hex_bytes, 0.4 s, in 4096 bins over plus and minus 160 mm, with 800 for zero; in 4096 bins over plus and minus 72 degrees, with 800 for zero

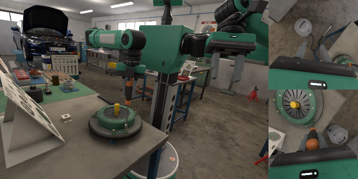R -5 197 521, -1 100 0, 99 1 -10, 29. L 262 62 362, -12 88 -46, -97 0 26, 45. Base. Camera 445, 3 33 94, 100 -9 0

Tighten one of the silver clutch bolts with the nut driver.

7FA8018417FA7FF754FF2800800800800800800970800800800
